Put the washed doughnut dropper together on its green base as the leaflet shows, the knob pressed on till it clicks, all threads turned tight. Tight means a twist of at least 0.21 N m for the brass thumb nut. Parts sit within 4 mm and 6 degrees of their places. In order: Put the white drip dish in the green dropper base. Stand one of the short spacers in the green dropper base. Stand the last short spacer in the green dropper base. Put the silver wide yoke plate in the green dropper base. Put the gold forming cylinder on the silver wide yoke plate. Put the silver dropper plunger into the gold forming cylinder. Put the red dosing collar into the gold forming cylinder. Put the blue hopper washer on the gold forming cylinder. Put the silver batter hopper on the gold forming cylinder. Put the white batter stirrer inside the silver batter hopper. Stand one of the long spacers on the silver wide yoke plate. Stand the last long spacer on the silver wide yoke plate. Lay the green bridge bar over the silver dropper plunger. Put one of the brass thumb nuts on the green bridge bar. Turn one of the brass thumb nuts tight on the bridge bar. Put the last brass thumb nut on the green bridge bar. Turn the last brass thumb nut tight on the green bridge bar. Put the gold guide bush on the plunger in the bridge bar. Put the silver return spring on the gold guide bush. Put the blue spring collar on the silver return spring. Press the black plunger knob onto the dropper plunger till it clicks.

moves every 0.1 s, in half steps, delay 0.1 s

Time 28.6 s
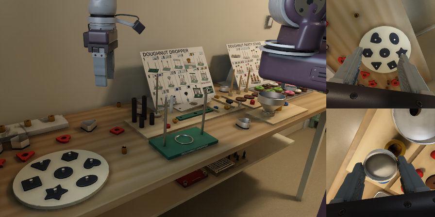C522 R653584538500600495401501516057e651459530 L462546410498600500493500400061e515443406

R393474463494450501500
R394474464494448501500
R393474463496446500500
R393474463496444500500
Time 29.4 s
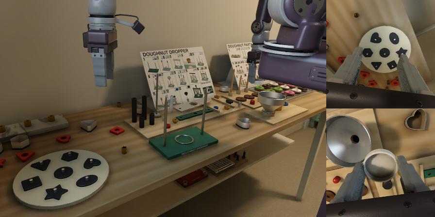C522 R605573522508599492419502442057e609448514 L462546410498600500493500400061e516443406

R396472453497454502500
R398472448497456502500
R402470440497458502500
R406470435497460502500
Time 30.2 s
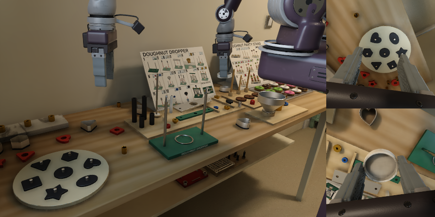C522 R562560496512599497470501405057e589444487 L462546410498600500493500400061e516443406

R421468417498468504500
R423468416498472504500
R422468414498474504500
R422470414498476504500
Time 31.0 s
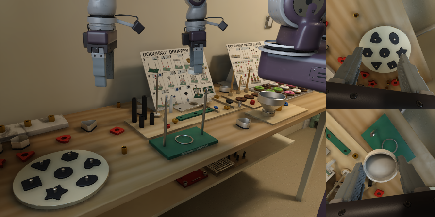C522 R528548461509600501510501400057e578450465 L462546410498600500493500400061e516443406

R482596478497496507500
R494610494498498508500
R500616500
R503618501500500507500
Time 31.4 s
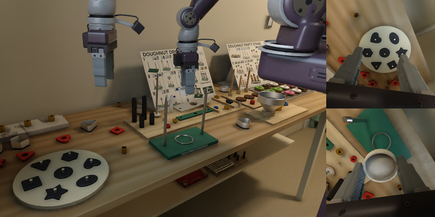C522 R522567455506600501514500401057e570464462 L462546410498600500493500400061e516443406

R503614501500500507500
R502608499500500507500
R502596499500500507500
R503580501500500507500
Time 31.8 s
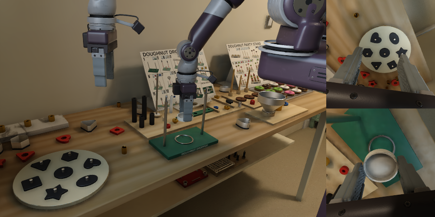C522 R522592455503600501514500401057e566483461 L462546410498600500493500400061e516443406

R503562501
R503544501
R504522500
hold
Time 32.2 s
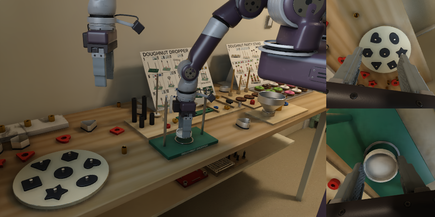C522 R522606455501600501514500401057e565495461 L462546410498600500493500400061e516443406

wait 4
R503498501
hold
hold
R504500500
R506504499
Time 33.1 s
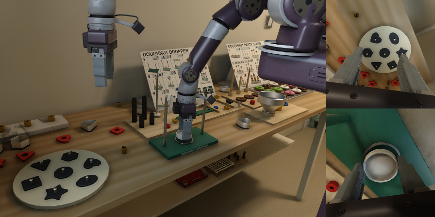C522 R522607455500600500514500401057e565496461 L462546410499600500493500400061e516443406

R507506496
R505508497
R503508501
R503508501
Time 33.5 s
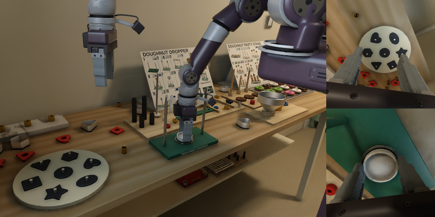C522 R523609454500600501514500401057e565497460 L462546410499600500493500400061e516443406

R503506501
hold
hold
hold
R503498501500500500513
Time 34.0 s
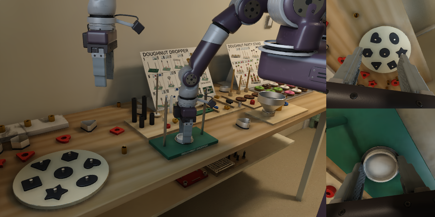C522 R523610455500600500514500401057e565499460 L462546410499600500493500400061e516443406

hold
hold
hold
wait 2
R503468501499500503500
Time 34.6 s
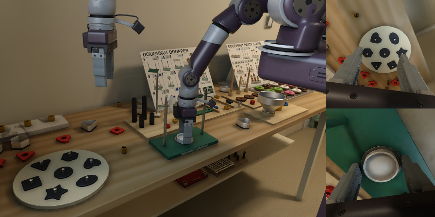C522 R523610455500600500514500401070e565499460 L462546410499600500493500400061e516443406

R503434501500500504497
R500406500499500505500
R499394503500500507496
R490396518498504513500
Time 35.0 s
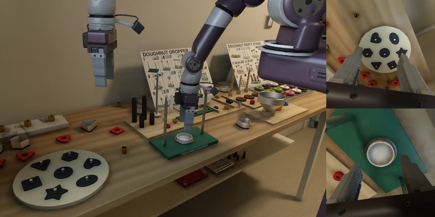C522 R522595455496600500514500401065e566486461 L462546410499600500493500400061e516443406

R480408536499510517495
R463440562498516524500
R450472587499520529496
R445492597500522531500
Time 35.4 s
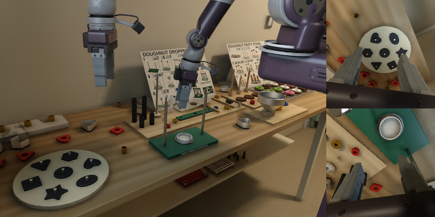C522 R516579465480598499506500400056e570469466 L462546410499600500493500400061e516443406

R448500595503522531496
R454512582503518531500
R464526564502514529496
R478542541503508528500e483546522 Le497504499
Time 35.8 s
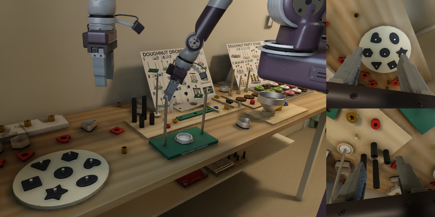C522 R504581483459591503491500400048e570473477 L462546410499600500493500400061e516443406

R492556521505502523500e478552511
R492552510503502517500
R490538504
R497520502500500504500
